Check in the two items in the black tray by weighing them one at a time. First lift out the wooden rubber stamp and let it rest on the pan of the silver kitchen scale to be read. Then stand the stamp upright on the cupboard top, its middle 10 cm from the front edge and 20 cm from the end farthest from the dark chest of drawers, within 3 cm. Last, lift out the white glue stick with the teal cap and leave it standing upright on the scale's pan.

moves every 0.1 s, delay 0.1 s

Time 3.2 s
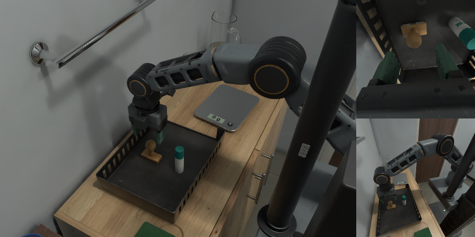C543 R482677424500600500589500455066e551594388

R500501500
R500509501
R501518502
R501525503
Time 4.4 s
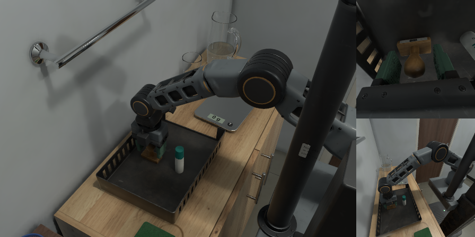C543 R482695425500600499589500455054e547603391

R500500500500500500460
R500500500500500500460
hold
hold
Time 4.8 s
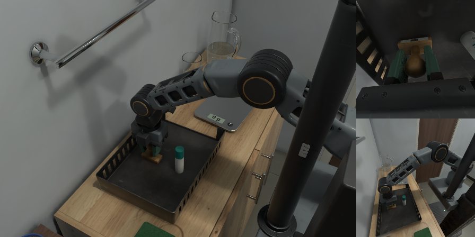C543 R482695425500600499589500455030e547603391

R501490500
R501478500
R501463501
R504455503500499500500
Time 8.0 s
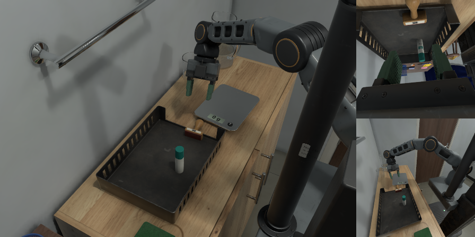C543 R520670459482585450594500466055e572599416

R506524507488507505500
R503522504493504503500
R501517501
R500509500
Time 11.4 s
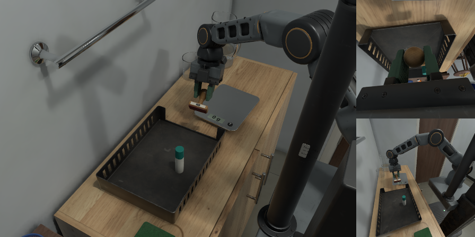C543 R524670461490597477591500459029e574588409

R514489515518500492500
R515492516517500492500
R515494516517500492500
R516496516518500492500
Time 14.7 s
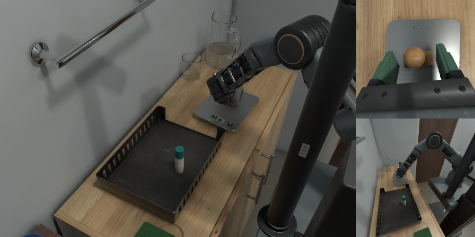C543 R551689489531566569591500459071e570593410

hold
R500490498
R499480496499500500500
R499478496494500502500
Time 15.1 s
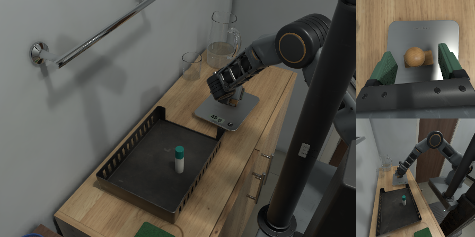C543 R551686488531566569591500459073e570592409

R500481498489501505500
R500484500485500507500
R500488499484498507500
R499491500485494506500
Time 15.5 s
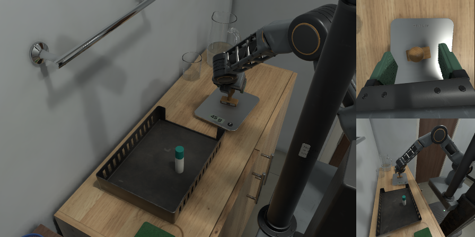C543 R551679487525579556591500459073e575585406

R499493500485491505500
R499493501486489505500
R499494500487488504500
R500495500487487503500
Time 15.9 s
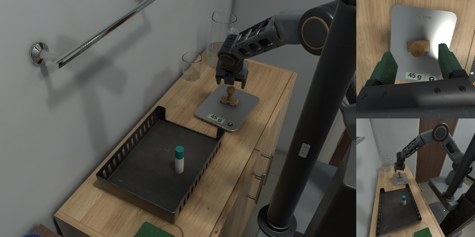C543 R550675487512591541596500472073e580582407

R500495500487486502500
R500494501488486502500
R500494501488485501500
R501495501489485501500
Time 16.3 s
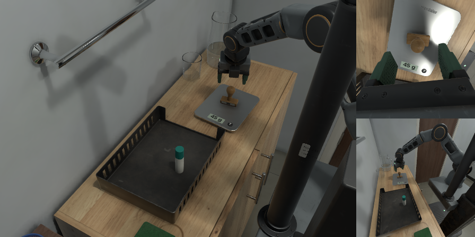C543 R550673487502597525600500492073e583583409

R501496501489485500500
R502498502489485499500
R502502502490484499500
R502505502491484498500
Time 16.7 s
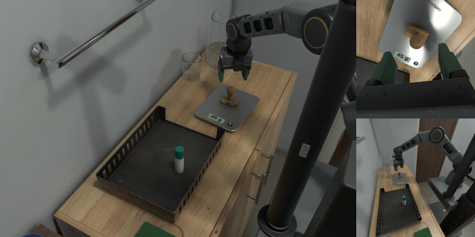C543 R551672488499600509599500515073e584586413

R502508500493484498500
R501511500496485498500
R500511500498487499500
R500506500500491500500
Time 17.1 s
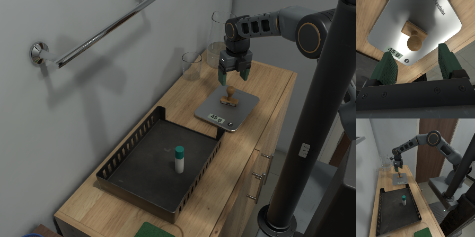C543 R551675488500600500593500537073e583591417

R500502500
R500500500
hold
R500502500
R500507500
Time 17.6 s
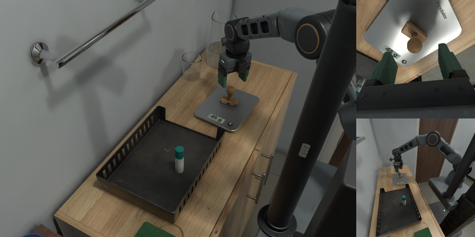C543 R551677488500600500591500542073e583592418

R500515500
R500522500
R500524500
R501522499
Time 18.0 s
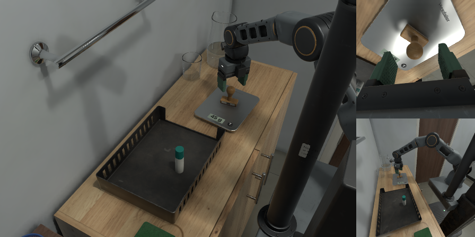C543 R551682489500600500591500542073e582595419

R500518500500500500460
R500513500500500500460
R500508500500500500460
R500504499
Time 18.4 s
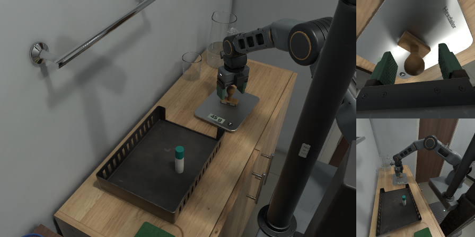C543 R551690489500600500591500542072e581599421

R500501500500500500460
R500500500500500500460
R501500500500500500460
R501500500500500500464
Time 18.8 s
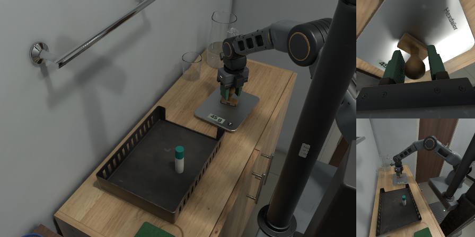C543 R551692488500600500591500542036e581599421

hold
hold
R500491500
R502482502500501500500
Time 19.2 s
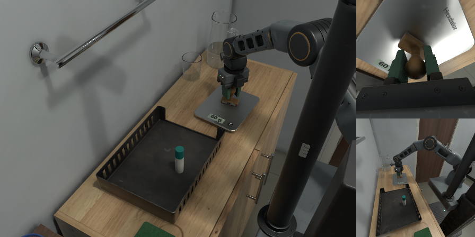C543 R551692488500600500591500542029e581599421

R510476510500503500500
R520475519500505500500
R529483527500507500500
R534492531500508500500
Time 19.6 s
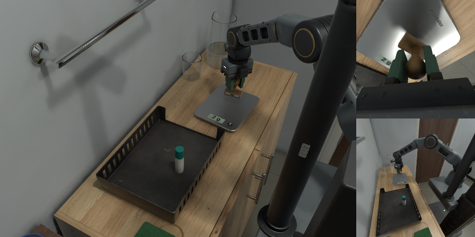C543 R556683492500600500592500538029e584597421

R536501533500509500500
R536505533500509500500
R533510530500507500500
R526515524501505500500
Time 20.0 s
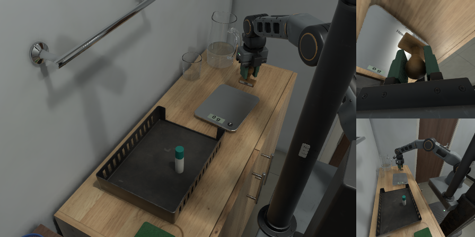C543 R571682506500600499597500526029e591606428

R516517515501504500500
R508515508
R502508502
R500502500
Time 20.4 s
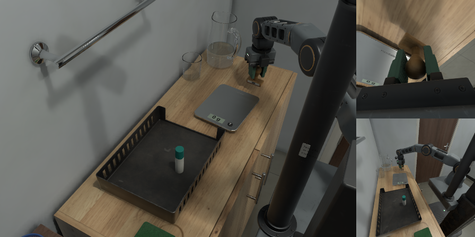C543 R579688513500600500598500520029e595616433

hold
hold
R500506500
R500512500
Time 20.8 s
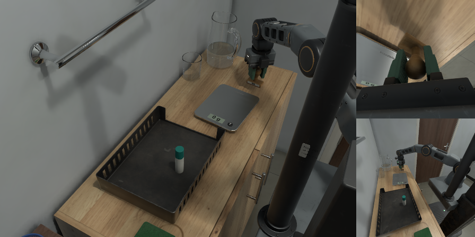C543 R579689513500600500598500520029e595617433

R500514500
R500513500
R500511500
R500508500500500500536
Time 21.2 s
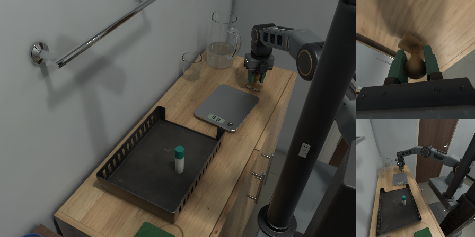C543 R579695513500600500598500520029e594620434

R500503500
R500501500
hold
hold
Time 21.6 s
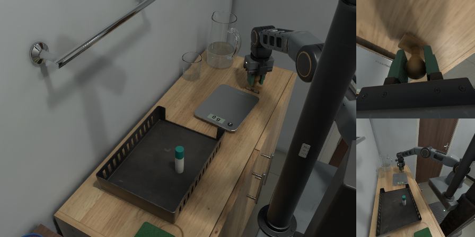C543 R579696513500600500598500520034e594621434

hold
hold
hold
hold
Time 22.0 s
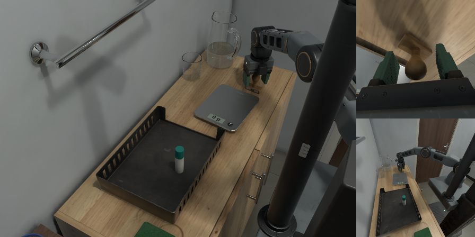C543 R579696513500600500598500520065e594621434

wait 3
R500490500
R500478500
R500464499
R499456497
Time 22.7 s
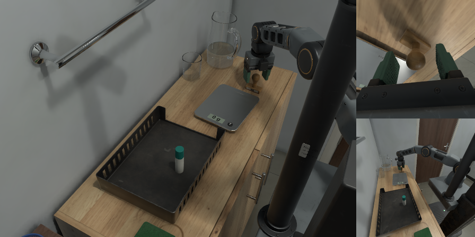C543 R579690513500600500598500520065e595619433

R491456488
R482462476
R475474465
R472485460
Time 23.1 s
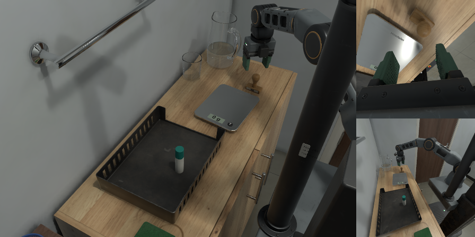C543 R573673506500600501598500520065e593603428

R470493457499499500500
R468497457500498500500
R468499456500497500500
R469499457499496500500
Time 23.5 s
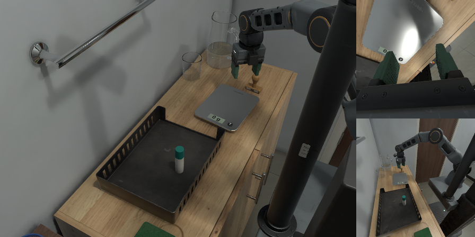C543 R560670488500600501597500523065e588588417

R469499457499496500500
R468499456500496500500
R468498456500496500500
R469498457499496500500
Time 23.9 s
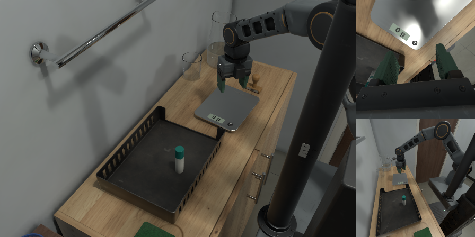C543 R546670469500600501596500528065e584580406

R469499457499496500500
R469499456499496500500
R469499457500496501500
R468499457500496501500
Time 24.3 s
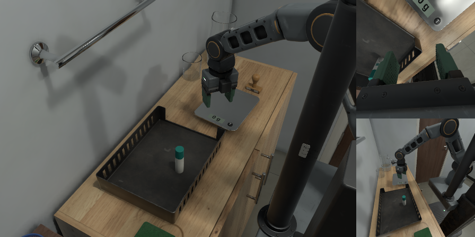C543 R534669453500600500594499533065e579575397

R469499457500496500500
R469500458499497500500
R469503458
R469506458500499500500
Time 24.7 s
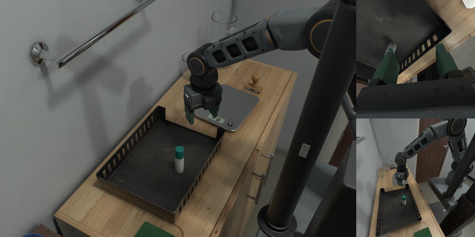C543 R518669432500600500592500538065e574573388

R471510460
R474513464
R482513474
R488511483
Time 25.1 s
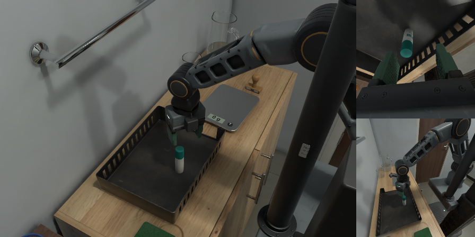C543 R507674416500600501592499539065e568575383

R494506493
R498502498
hold
hold
hold
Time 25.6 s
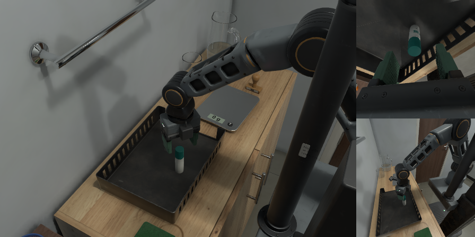C543 R504676413500600500592500539065e565576381

R500509500
R499518500
R499526500
R499529500
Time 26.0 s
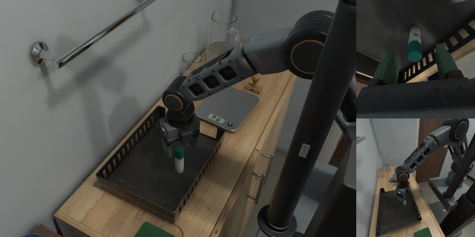C543 R504681413500600500592500539065e563578382

R500526500
R500521500500500500460
R500515500500500501460
R500510500500500500460
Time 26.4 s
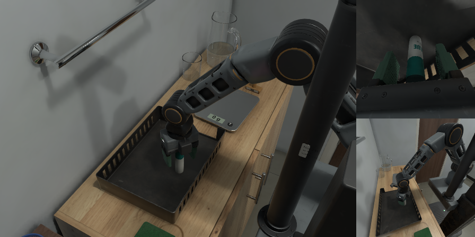C543 R504692413500600500592500539065e559583384

R500505500500500500500
R500501499500500500460
R501500499500500500460
R501500500500500500460
